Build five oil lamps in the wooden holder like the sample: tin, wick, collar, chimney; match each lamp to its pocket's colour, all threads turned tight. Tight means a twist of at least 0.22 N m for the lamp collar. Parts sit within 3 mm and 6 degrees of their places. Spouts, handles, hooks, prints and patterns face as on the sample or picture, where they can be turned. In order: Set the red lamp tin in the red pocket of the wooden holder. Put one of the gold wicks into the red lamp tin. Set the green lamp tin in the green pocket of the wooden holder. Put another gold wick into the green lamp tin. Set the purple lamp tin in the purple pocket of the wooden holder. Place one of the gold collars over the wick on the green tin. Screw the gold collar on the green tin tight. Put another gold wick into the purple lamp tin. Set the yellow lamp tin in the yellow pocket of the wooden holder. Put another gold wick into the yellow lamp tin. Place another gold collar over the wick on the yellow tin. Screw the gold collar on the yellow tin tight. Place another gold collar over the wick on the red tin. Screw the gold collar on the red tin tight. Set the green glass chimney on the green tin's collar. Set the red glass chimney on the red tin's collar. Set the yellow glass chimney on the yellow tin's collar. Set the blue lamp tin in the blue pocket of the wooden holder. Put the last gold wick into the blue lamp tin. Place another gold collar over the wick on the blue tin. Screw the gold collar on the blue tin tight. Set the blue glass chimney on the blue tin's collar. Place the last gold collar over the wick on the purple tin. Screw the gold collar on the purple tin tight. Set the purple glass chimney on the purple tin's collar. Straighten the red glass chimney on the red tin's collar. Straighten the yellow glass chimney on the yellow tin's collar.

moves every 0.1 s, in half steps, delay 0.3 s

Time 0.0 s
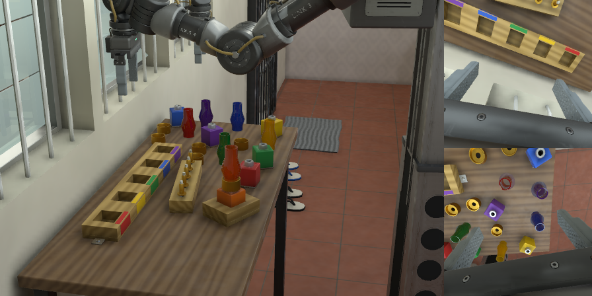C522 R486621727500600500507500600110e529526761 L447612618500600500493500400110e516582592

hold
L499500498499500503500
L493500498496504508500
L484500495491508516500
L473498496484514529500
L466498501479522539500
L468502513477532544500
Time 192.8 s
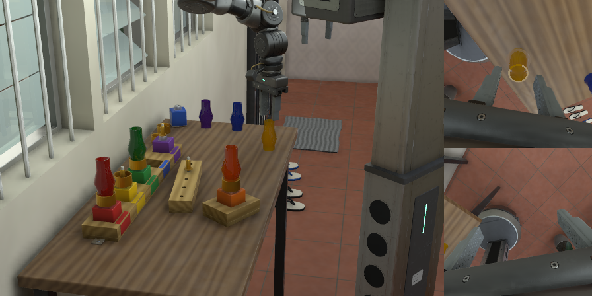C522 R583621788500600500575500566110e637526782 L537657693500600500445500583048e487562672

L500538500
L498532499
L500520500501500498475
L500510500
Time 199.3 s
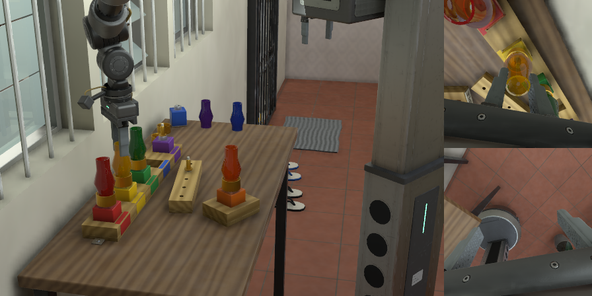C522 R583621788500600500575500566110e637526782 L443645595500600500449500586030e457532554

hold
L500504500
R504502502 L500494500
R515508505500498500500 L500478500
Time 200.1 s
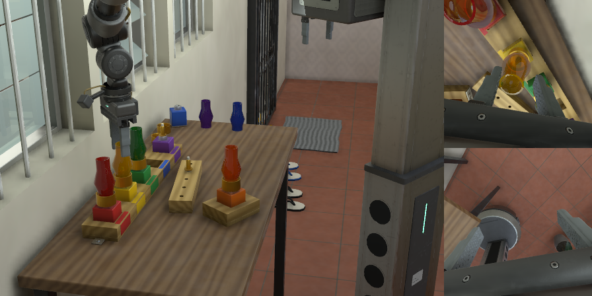C522 R584621789500600500575500566110e638526782 L443644595501600500449501586048e457532553

R588546530500494500500 L523466565498522499500
R585548531500492500500 L526480578498530499500
R583550530500492500500 L529488586501534498520e462496571
R584552529500494500500 L530492587501534498500e462494580
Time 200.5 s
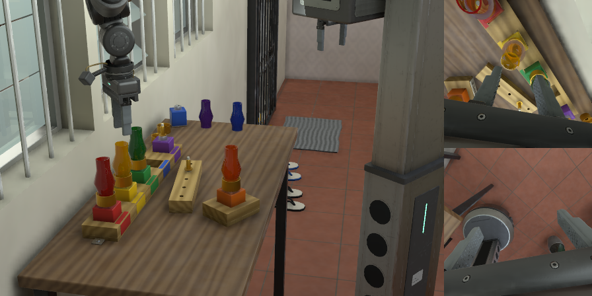C522 R597627793500600500572500569110e650530781 L445633598500600500451499587048e458529550

R577556525502494501500 L531492585500534500500
R565560521502494501500 L535496587500536500500
R544554515500494500500e504520496 L533498586500536500500
R521540506e496514498 L530498587501534498500
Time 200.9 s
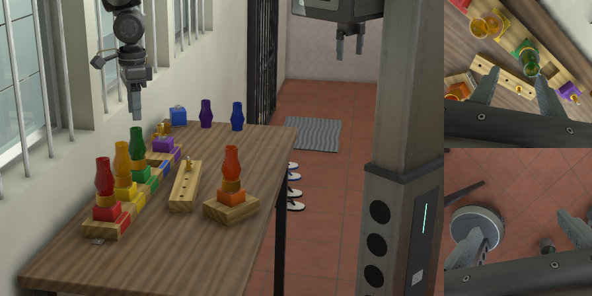C522 R616639800500600499568500573110e661534778 L451628617500600500473500596060e451529564

R505522503e493508501 L527498580501534498500
R500510500 L525500571500536500500
L521500553500530500500
L515500537500520500500
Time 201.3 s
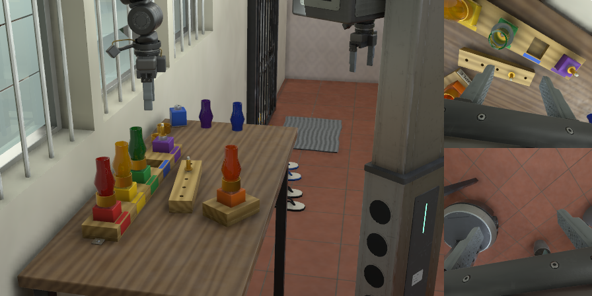C522 R626650803500600499565500576110e663539777 L458627634500600500498500600068e446529582

L508498520500510500500
hold
L500500500
hold
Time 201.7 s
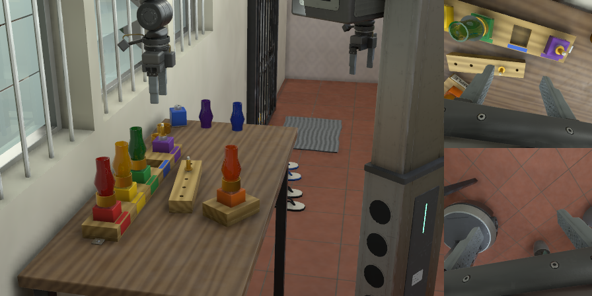C522 R626651803500600500565500576110e663539777 L462628645500600500517500598068e444530596

hold
hold
B500500505
B500500513
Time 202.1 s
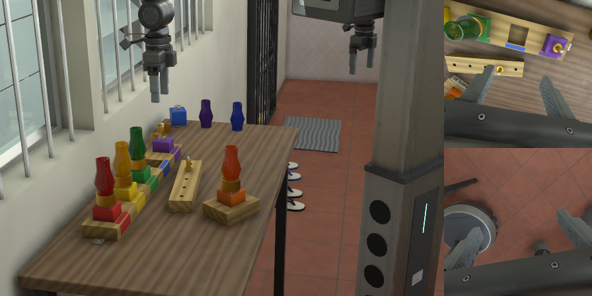C522 R626651803500600500566500576110e663539777 L462627647500600500520500598068e444530597

B500500524
R496498498500498500500 L497500496 B500500534
B500500544
R497498498 B500500551
